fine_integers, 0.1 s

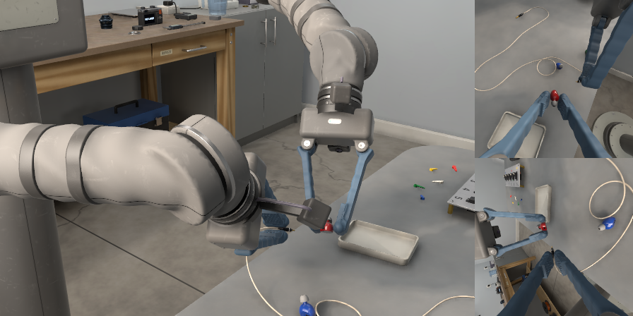R 654 -10 895, -12 76 -64, 29 -59 -75, 3. L 698 58 886, 25 -56 -79, -95 -30 -9, 16. Camera 973 -525 1251, -55 74 -39, 80 59 0
65385,-991,89508,-22335,-3997,-154,311,69844,5796,88582,21617,-16322,8127,1634

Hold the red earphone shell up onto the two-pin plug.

65702,-638,89582,-22219,-3519,-231,0,70379,4765,88769,19254,-18627,10126,0
